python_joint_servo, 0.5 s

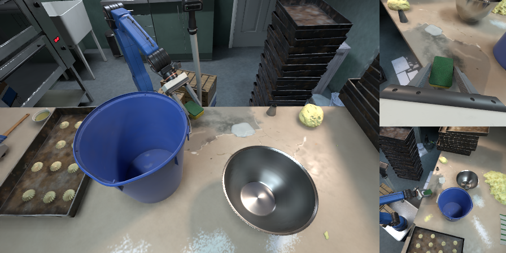R joints -59 -22 125 15 29 161, 511 390 28, 28 70 -66, 93 -37 -1, 74. Camera 1078 652 637, -57 -29 -76, -39 92 -6
arm.servo_j([-1.023, -0.376, 2.181, 0.265, 0.511, 2.802])
arm.gripper.move(0.074)

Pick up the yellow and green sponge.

arm.servo_j([-1.023, -0.372, 2.184, 0.269, 0.502, 2.798])
arm.gripper.move(0.044)
